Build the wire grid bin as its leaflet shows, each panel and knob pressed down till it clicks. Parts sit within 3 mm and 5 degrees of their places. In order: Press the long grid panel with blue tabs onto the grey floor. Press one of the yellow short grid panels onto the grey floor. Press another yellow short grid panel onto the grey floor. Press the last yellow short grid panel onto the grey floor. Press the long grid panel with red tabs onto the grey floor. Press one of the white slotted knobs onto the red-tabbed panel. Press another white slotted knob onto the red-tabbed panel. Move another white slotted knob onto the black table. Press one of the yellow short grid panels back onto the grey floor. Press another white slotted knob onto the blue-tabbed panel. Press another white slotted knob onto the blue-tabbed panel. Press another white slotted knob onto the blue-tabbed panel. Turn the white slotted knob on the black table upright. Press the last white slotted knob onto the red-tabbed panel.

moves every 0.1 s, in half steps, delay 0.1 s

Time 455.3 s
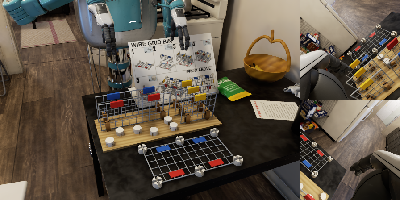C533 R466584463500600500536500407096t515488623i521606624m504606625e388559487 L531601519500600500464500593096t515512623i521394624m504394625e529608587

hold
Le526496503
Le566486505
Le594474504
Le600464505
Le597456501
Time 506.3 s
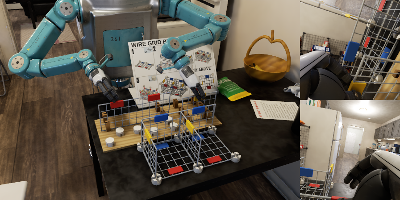C533 R471632457563569464500454411030t515524624i521569625m504570625e368622500 L552638471550586509470507595001t516464624i521448626m506447624e576589536

L500432500
L500426500
L504420495500508500500e509456503
L508418490500516500500e514452509
L512428483500526500500e520460520
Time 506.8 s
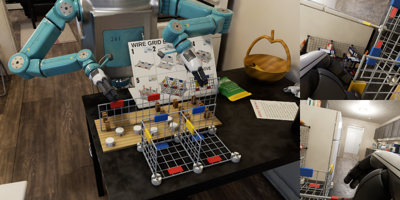C533 R471632457563569464500454411030t515524624i521569625m504570625e368622500 L552620470550586507473508596001t516464624i521448626m506447624e578582536

L515444476499532502500e523472525
L518456473501536503500e523478530
L518462473502538501500
L518466475500538500500
L518468475499538502500
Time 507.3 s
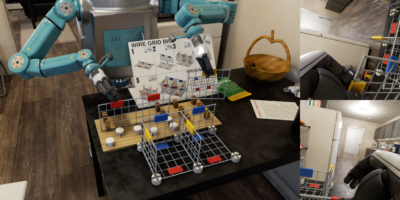C533 R471632457563569464500454411030t515524624i521569625m504570625e368622500 L556607463549587493503506600001t516464624i521448626m506447624e583574543

L518470473499538502500
L518472473499538502500
L520476473500538500500
L520478473500538500500
L520478473500538500500
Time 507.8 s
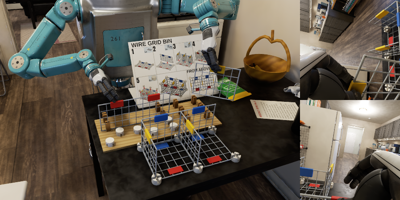C533 R471632457563569464500454411030t515524624i521569625m504570625e368622500 L561600455543587477537506593001t516464624i521448626m506447624e587572548

L518478473499538502500
L518480473499538502500
L518484473502538501500
L520486473500538500500e491494484
L520486473500538500500
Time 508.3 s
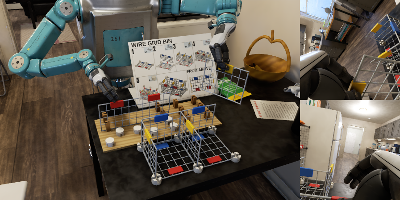C533 R471632457563569464500454411030t515524624i521569625m504570625e368622500 L566595448532588465566506575001t516464624i521448626m506447624e587572548

R500500500 L521488471501538498500
L519490471501538498500
L519496471501538498500
L521500471500538500500
L518510473500534500500
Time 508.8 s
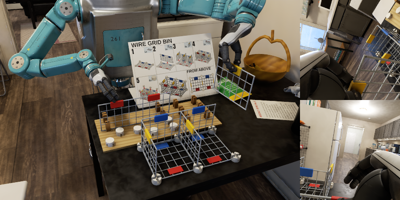C533 R471632457563569464500454411030t515524624i521569625m504570625e368622500 L571593440518588456587506549001t516464624i521448626m506447624e580571539

L515524478499530497500
L509550486499518497500
L506576494501508498500
L505598498
L503608499
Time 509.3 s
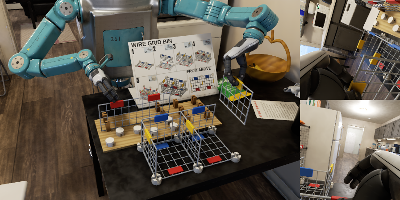C533 R471632457563569464500454411030t515524624i521569625m504570625e368622500 L573605436510588454595506531001t516464624i521448626m506447624e570573528

L500610500
L500604500
L500586500e492534499
L500564500e491522497
L500532500e494510498
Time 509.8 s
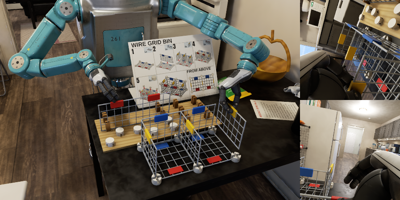C533 R471632457563569464500454411030t515524624i521569625m504570625e368622500 L573631436510588454595506532001t516464624i521448626m506447624e570586529

hold
hold
hold
hold
L499502502499500502500
L498504506498500506500
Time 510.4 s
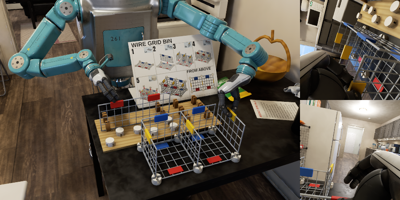C533 R471632457563569464500454411030t515524624i521569625m504570625e368622500 L573634436510588454595506532001t516464624i521448626m506447624e569588529

L497506508497500508500
L497508508498500506500
L499510504499500504500
L500510500
L501512498
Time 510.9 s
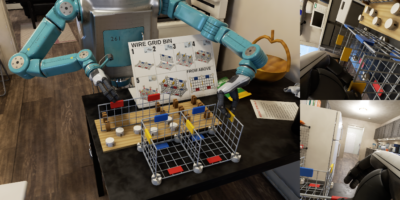C533 R471632457563569464500454411030t515524624i521569625m504570625e368622501 L572636437506588452594510532001t516464624i521448626m506447624e571590531

L499510496
L502508494
L501506498498500499500
L499508504496500499500
L498508510494500498500
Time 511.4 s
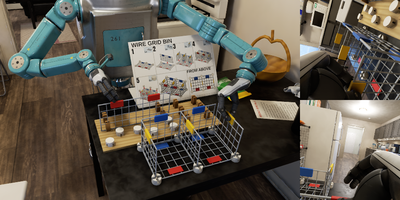C533 R470632457563569464500454411030t515524624i521569625m504570625e368622501 L572638436506588452594511531001t516464624i521448626m506447625e569591529

L497506509494500498500
L496504505
L499508502
L502512501
L499516502
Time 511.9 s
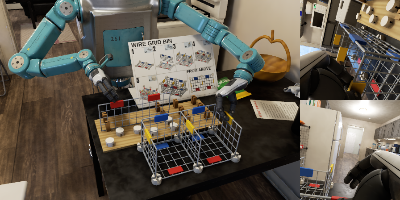C533 R470632457563569464500454411030t515524624i521569625m504570625e368622500 L572639438507586449594511531001t515464624i521448626m506447625e573594534

L499520502
L502524501
L502528501
L502532501
L502536501
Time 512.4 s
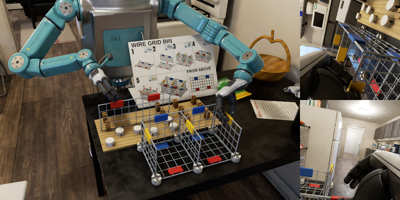C533 R470632457563569464500454411030t515524624i521569625m504570625e368622501 L572640438507585448594511531001t515464624i521448626m506447625e572594534

L503502499502500501500
hold
L501504498
hold
hold
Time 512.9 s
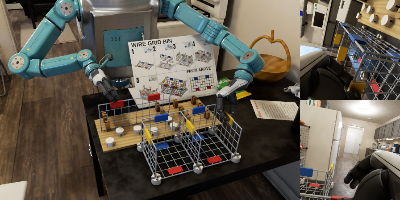C533 R471632457563569464500454411030t515524624i521569625m504570625e368622500 L572639437507585448594511531001t515464624i521448626m506447625e573594534

hold
L499504502503500499500
Le503492499
Le504486499
Le506484500
hold
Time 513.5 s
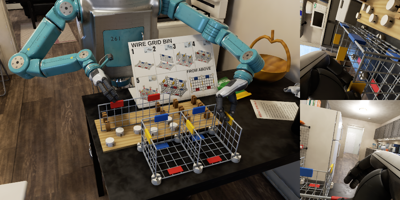C533 R471632457563569464500454411030t515524624i521569625m504570625e368622500 L572639437508586449594510532001t515464624i521448626m506447625e573593534

Le504488499
hold
hold
hold
Lt504479492i498516493m499507497
L499502502t500501500i500501500m500501500
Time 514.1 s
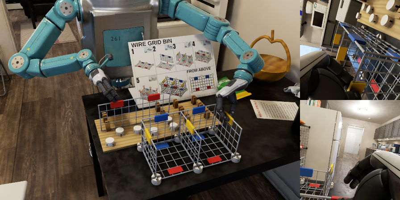C533 R471632457563569464500454411030t515524624i521569625m504570625e368622500 L572639437507586449594511532001t515464624i521448626m506447625e574590534

L499502504i498499500m500499500
L501496503t499501500i496498500m501498500
L502476501t500501499i499498499m500498499
L500450500t501502499i500498499m500497499
L492428504502496501500t501507500i500487500m500492500
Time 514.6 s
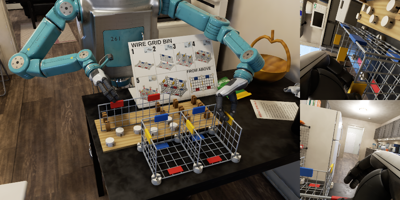C533 R471632457563569464500454411030t515524624i521569625m504570625e368622501 L572638438507586449594510531007t515467624i522446626m507445625e575589534

L485418507503492503500t500510501i499483500m499487501
L469428514508482507500t500507501i499487500
L456448520510472512500i500495499m498493500e535462538
L446466525510468514500
L446476527510468514500i500501500m499499500
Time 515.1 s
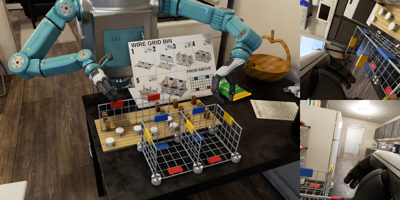C533 R471632457563569464500454411030t515524624i521569625m504570625e368622500 L566620441510588454589513544030t515476624i521430625m505432625e582580541

L446482525509468516500
L449488524508466518500
L450492527508466518500
L448494526507468517500
L448496526505468517500
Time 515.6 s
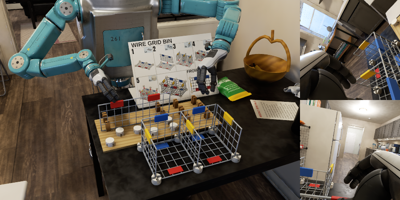C533 R471632457563569464500454411030t515524624i521569625m504570625e368622500 L552616447510593464570519569031t515476624i521431625m504430625e587572548

L448500526504466518500e502476507
L450500527504466518500e501484504
L450502527502466518500
L451506525502466518500
L451506525500466519500
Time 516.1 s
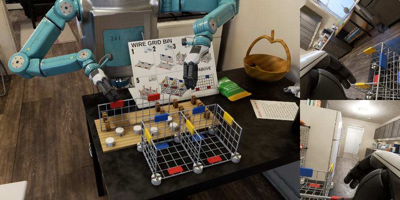C533 R470632457563569464500454411030t515524624i521569625m504570625e368622501 L539616455506595469543525586031t515476624i521431625m504430625e587568550

L451506525498466518500
R500500500 L451508525496466516500
L451510525496466516500
L453512525494466517500
L453514525494468517500e477528468
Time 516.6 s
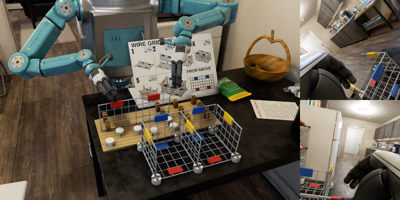C533 R471632457563569464500454411030t515524624i521569625m504570625e368622501 L526618461501595468511532594030t515476624i521431625m504430625e585575546

L453516525493468514500e469528461
L450520527493466512500e461534454
L450524527493466514500e455542454
L453532525491468514500e450546456
L460538524491470512500
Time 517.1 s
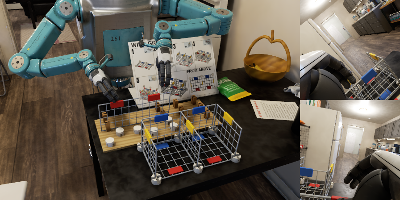C533 R471632457563569464500454411030t515524624i521569625m504570625e368622501 L513622467498592461478537590030t515476624i521431625m504430625e577584536

L470544517494480506500
L484544509497488503500
L495528502
hold
L500502500
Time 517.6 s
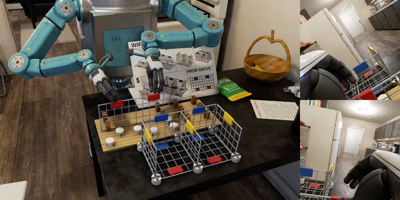C533 R471632457563569464500454411030t515524624i521569625m504570625e368622501 L506631471499590456462540583030t515476624i521431625m504430625e568595531

hold
hold
R500508500t500504500i500496500m500496500 L501506498t500495500i500504500m500505500
R501514503 L499514497
R501520503t500504500i500496500m500496500 L499522497t500495500i500505500m500505500
R500524500498500499500t500504500i500496500m500496500 L499524497t500496500i500505500m500505500
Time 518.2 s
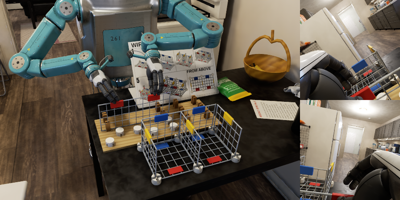C533 R471634457563569464500454411024t515527624i521566625m504566625e368622501 L506634471499590457462540583023t515472624i521435625m504435625e568596531

R500524500i500496500m500496500 L501524498t500496500i500505500m500505500e496506499
R502520501t500503500i500496500m500496500 L500520500t500496500i500505500m500505500
R500512500t500503500i500496500m500496500 L500510500t500496500i500505500m500505500
Rt500503500i500496500m500496500 Lt500496500i500505500m500505500
Rt500504500i500495500m500496500 Lt500496500
